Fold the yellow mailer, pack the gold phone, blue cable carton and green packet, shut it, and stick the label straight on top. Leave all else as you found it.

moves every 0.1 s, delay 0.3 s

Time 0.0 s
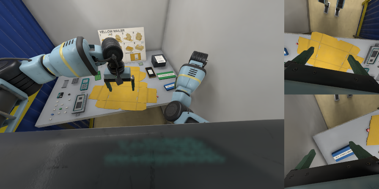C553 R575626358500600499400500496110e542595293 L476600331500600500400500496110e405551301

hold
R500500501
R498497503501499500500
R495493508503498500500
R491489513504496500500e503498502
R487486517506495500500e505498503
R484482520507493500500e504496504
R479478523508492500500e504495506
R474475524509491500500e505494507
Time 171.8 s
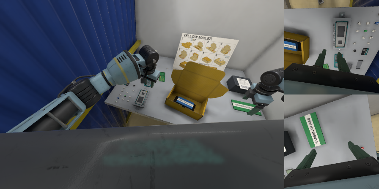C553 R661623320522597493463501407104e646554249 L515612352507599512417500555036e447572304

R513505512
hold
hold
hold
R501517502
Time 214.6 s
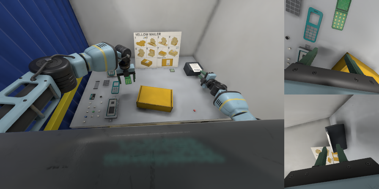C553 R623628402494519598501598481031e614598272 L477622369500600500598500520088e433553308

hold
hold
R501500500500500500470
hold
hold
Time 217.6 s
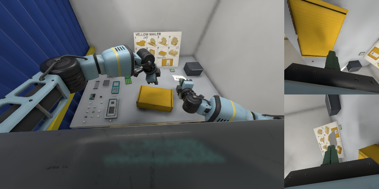C553 R564608360509521597498598479000e627585270 L527613355537592514515479597000e441553308

R455507468501503500500e459531507
R456508468501504500500e455530505
R463506473
R472506480500502499500
R485504489
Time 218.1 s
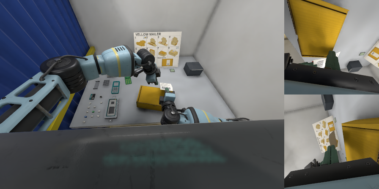C553 R539611342515520597496598480000e608601275 L527613355537592514515479597000e441553308

hold
hold
hold
R500513501 L502505498
R501524501500499500500 L505510497
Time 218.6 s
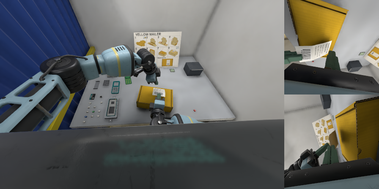C553 R529613335518520596496598480000e595609276 L527613355537592514515479597000e441553308

R502524500 L508512497
R501517500 L510511499
R499513498 L510513498
R499512496 L508515498
R499511496e499501499 L506515499
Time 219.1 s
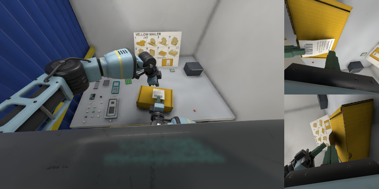C553 R529622335518520596497598481000e596610273 L530617354537592514515479597000e443555308

R499509497 L505515499
R500505499 L503516499
L501515500
L500513500
L500510500
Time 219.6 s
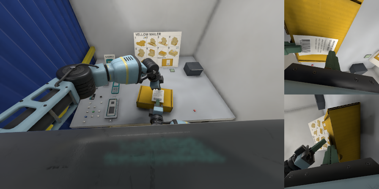C553 R529627334518520596497598481000e595611272 L534625354537592514515479597000e448559307

hold
hold
R500501500500500500512 L499505500
L499504500
hold
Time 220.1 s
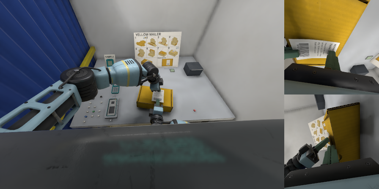C553 R529628334518520596497598481000e596611272 L534628354538592514515479597000e449562307

R500503497499500500503
R498501486 L500504500
R495500473497500500500
R494505468493500501500
R494511473490500502488
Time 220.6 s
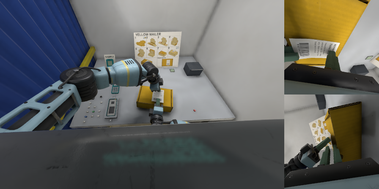C553 R529627334518518597496598482012e595611272 L534628354538592514515479597000e449562306

R497520484488500502500 L499504502500500500500
R499527494488500502500
R500526502
R502510512 L498504502
R501502509 L496504492
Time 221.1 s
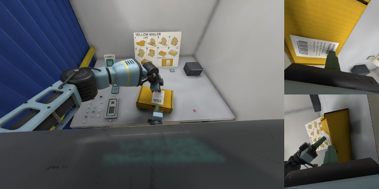C553 R527630324517529594494596471000e594614268 L534628353538592513515480597000e449562307

R501501505499500500500 L495505479
L494506471
R501501503 L495506469e485495502
L495506469
L495505470
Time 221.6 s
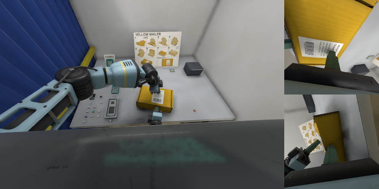C553 R527635325517534592493594466000e594615266 L533628349538591515515478596000e445561307

L495505470
L496505472
L497505481
hold
hold
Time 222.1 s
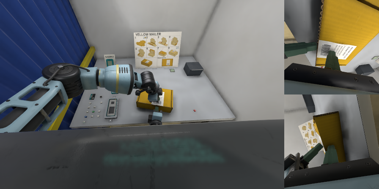C553 R527635325517535592493594466000e594615266 L530629334538591516515478596000e437558308

hold
R498496491500500500522 L500489497
R496489479499500500540 L498474496498501501533
R494475470496500501540e493512480 L487461498e484475501
R494466469493500501540e487516472 L478461497499500500500e475473499
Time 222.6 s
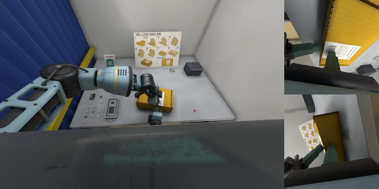C553 R527635325517535592494594466000e594615266 L529629331538591515515478597000e436558307

R496476480495500500529e490509487 L483474498
R499492494e497498507
Re502494516
R500491498499500501511e497498507 L490494500500500500533
R498475489497500501500e487507492 L470482498
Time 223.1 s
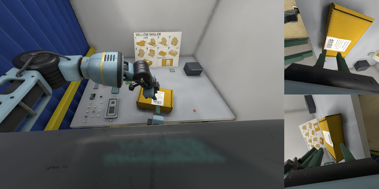C553 R525623313516541590493591459055e591620259 L523612330537592513515480597033e428548308

R496472487497500500500e484508490 L467480497
R498486493 L482490498
hold
L502502501
hold
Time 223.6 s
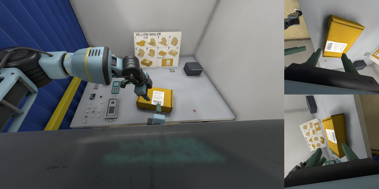C553 R524615309516544588492590456066e587620260 L513607330538592514515479597066e419544306

hold
hold
hold
hold
L500500500
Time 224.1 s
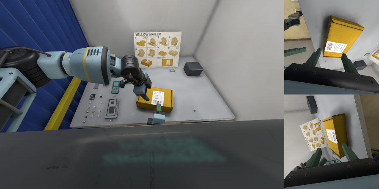C553 R524615309516544588492590456066e586620260 L512607330537592513515480597066e417544306

R500502501500500500460 L501501502500500500460
R502513507502502500460e503505486 L507507512500501500460
R505524513504504500460e505508473 L516514524500502500460
R507529517505502500460e507507471 L522521532500501500460
R508528518505500499462e511502480 L524523534500500500467
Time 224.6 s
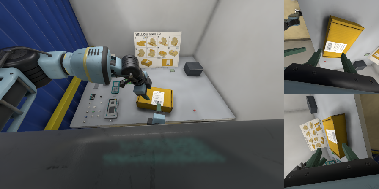C553 R524615310516544588492590457060e586620260 L513607331537592513516479597055e418544306

R508528517504500499500 L523527534
R507523517504500499500 L522525534
R505517515503500500500 L517524526499500501500
R503510513 L511520517498500501500
R502505510 L505514509499500500500
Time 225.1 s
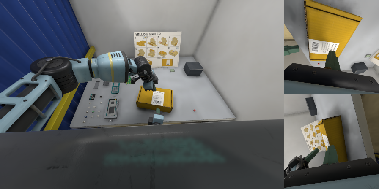C553 R528630319520536591492593465000e590623249 L525619348538592512517481597000e434553308

R501503507 L501511504
L500508501
R500500501 L500507498500500500500
L498504489498500501500
L496504478496501501500
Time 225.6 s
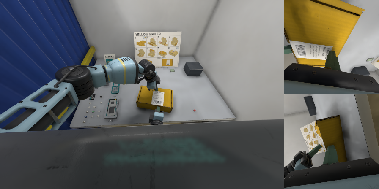C553 R530634325520534592492594467000e592622251 L529628354537592509518483597000e446561307

L495505471495501501500
L494506469495501501500
L494506469493501502500
L494507469492501502500
L495507468492502502500
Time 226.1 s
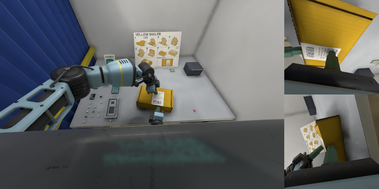C553 R530635325520534592492594467000e592622251 L528629346536593505518487597000e442561307

L495507469492502502500
L497507479
L499507490496501501500
hold
L500506495
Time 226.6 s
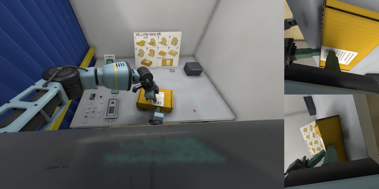C553 R529635324520534592492594466000e592622250 L525629333534594496520497598000e436560307

L500505495
L502499497500499500500
L506491501502497499500
L518486516505497497500
L528486529507498495500
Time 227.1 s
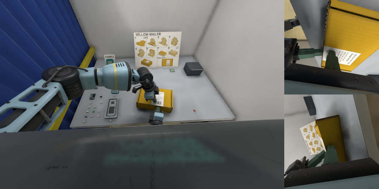C553 R529635324520534592492594466000e592622250 L525629331534594495521498598000e436561307

L532494536507499495500
L530501538506499497500
L521506530505499498500
L511510518
L504510509
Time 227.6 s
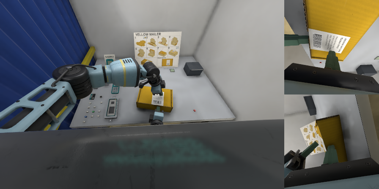C553 R529634325520534592492594467000e592622251 L537624344540591505516487598000e445559307

L501508501
L497505490499500500500
L495503479497500500500
L495504473496501501500
L496504472495501501500
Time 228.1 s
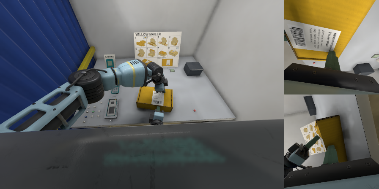C553 R529634325520534592492594467000e592622251 L541628350541591508515484597000e455563305

L496504472494501501500
L495505471493502502500
L495505470492502502500
L496505472492502502500
L498505481494501501500
